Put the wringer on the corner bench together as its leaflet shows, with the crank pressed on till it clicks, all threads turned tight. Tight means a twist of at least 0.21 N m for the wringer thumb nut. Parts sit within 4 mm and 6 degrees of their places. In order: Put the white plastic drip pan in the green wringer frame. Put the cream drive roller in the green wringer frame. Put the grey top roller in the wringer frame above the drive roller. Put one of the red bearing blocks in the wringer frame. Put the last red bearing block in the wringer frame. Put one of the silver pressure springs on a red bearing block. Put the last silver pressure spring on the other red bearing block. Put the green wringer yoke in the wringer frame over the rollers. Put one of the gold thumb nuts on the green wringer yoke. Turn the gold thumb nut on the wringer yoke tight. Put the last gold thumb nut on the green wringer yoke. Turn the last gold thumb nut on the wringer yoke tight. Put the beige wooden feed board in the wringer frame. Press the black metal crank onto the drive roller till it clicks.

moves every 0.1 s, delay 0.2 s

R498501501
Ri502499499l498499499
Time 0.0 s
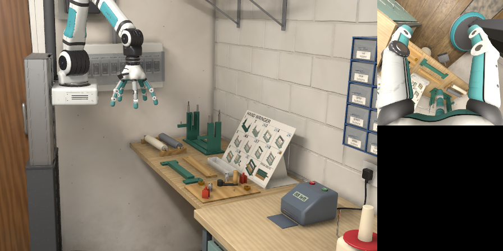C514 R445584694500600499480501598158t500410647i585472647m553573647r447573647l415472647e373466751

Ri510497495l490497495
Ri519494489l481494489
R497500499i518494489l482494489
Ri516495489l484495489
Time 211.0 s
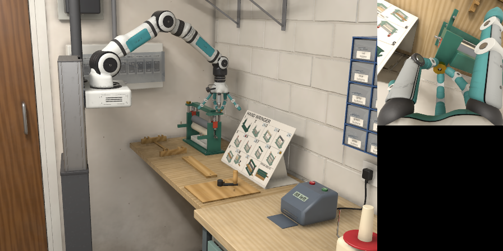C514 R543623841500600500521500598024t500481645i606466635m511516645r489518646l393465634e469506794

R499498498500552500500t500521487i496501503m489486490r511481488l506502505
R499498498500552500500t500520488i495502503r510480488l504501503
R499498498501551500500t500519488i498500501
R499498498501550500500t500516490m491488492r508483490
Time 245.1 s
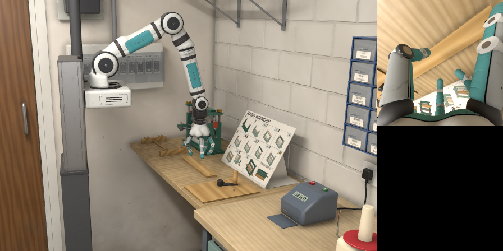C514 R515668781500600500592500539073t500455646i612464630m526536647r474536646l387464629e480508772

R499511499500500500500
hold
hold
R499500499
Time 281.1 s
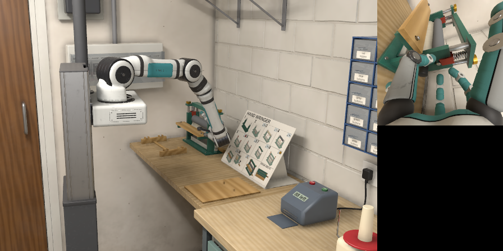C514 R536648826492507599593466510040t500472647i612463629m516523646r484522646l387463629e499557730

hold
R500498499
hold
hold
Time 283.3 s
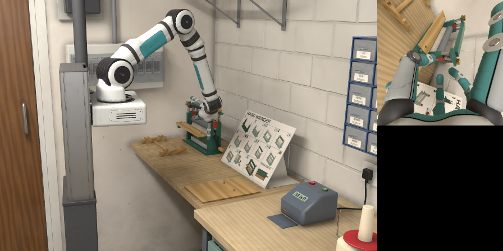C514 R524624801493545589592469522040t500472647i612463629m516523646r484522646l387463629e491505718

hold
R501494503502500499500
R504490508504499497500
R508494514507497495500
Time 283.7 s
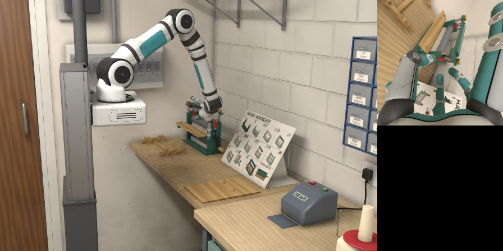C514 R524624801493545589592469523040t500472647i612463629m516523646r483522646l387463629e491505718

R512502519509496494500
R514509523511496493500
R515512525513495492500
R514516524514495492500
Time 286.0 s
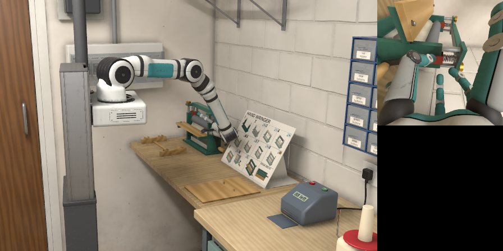C514 R539641827484504599574435515040t500472647i612463629m516523646r483522646l387463629e501557728

R502507500
R501506500
R500505499
R498504498
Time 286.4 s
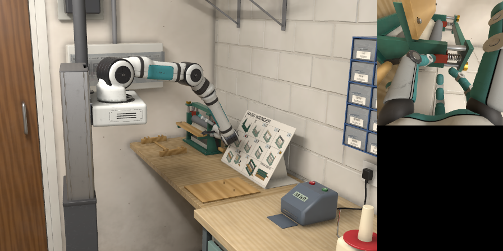C514 R541645828484504599574435515040t500472647i612463629m516523646r483522646l387463629e500561728

R497502498500500500500
R496500498
R496500497
R496500497
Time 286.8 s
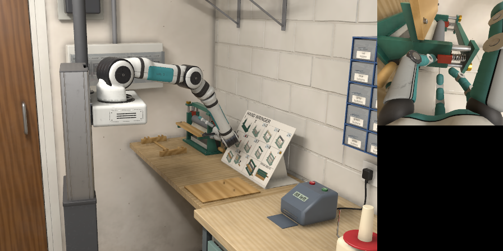C514 R540647827484504599575435515040t500472647i612463629m516523646r483522646l387463629e500564727

R495499497
R495499497l501500501
R495499497
R495499497
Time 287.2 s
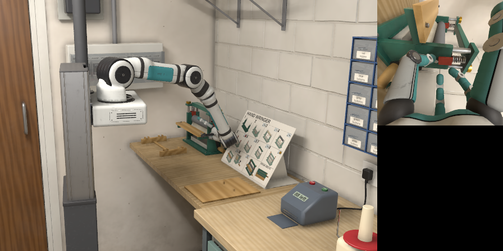C514 R539647827484504599575435515040t500472647i612463629m516523646r483522646l387464629e500563728

R496499497l500499499
R496499497l499500499
R496499497
R497499498
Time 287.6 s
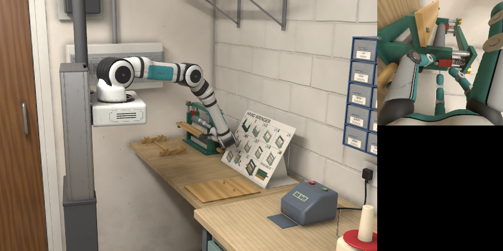C514 R537648826484504599575435515040t500472647i612463629m516523646r483522646l388464630e500561728

Rl498499498
Rl497499497
Rl498499498
Rl498499497
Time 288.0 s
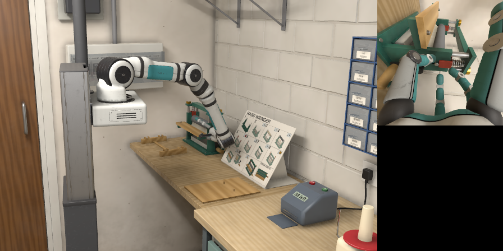C514 R536648826484504599575435515040t500472647i612463629m516523646r483522646l389464631e500561728

R498499498
R497499498l497498497
R496499498l497499497
R496499498l497499497
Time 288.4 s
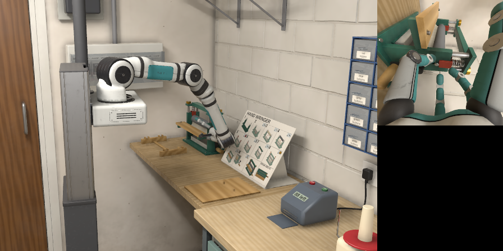C514 R536648825484505599575435515040t500472647i612463629m516523646r483522646l390464632e500561728

hold
hold
R499498498
hold
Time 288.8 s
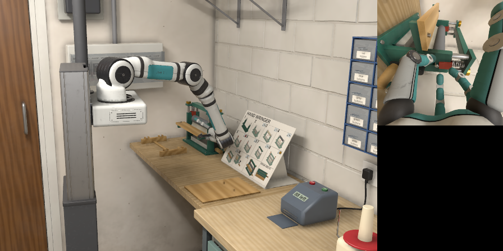C514 R535648825484504599574435515040t500472647i612463629m516523646r483522646l388464630e500560728

hold
R501495499l499499499
R503491500
R504485497499500500500
R503481493497500499500l501500501
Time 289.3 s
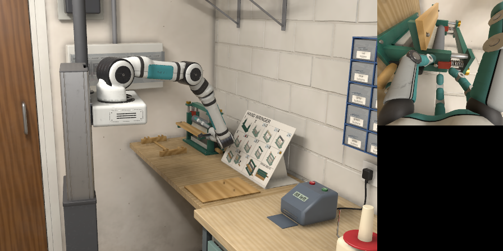C514 R535647825484504599575435515040t500472647i612463629m516523646r483522646l387463629e500560728

R500476487495500499500
R496473482494500499500
R492471477494500499500
R488471474494499499500
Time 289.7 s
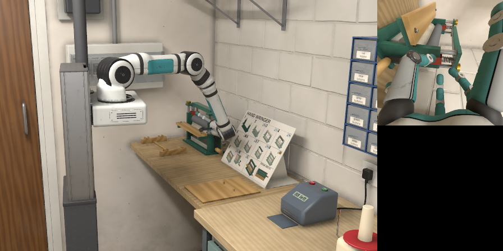C514 R536638821484510598574435519040t500472647i612463629m516523646r483522646l387463629e501549727

R487472474494499499500
R489474475494500499500
R490477478495499499500
R491479480495499499500
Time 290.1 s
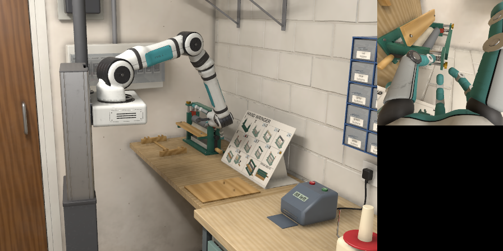C514 R532627811485520597573436524040t500472647i612463629m516523646r483522646l387463629e500528722

R492482483496499499500
R493484486497499500500
R494488488497500500500
R496490490
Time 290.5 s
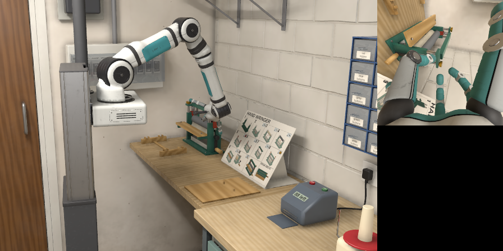C514 R528619803484526595572437529040t500472647i612463629m516523646r483522646l387463629e497513717

hold
R499497498
R499499499
hold
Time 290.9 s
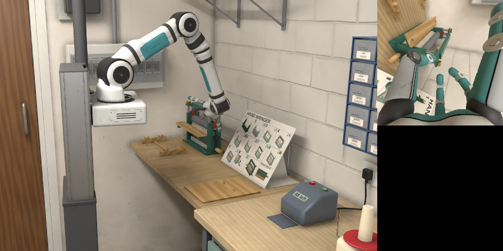C514 R527616800485529595572438530040t500472647i612463629m516523646r483522646l387463629e495508714

hold
hold
hold
hold
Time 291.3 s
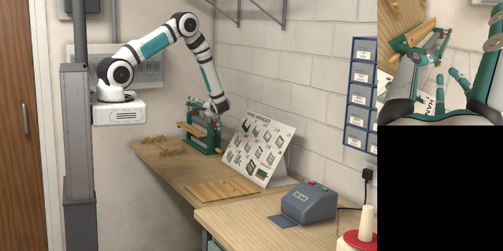C514 R527616800485529595572438531040t500472647i612463629m516523646r483522646l387463629e495508714

hold
hold
hold
hold
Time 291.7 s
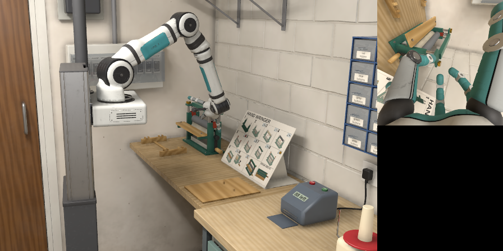C514 R527616800485529595572438531040t500472647i612463629m516523646r483522646l387463629e495508714

done
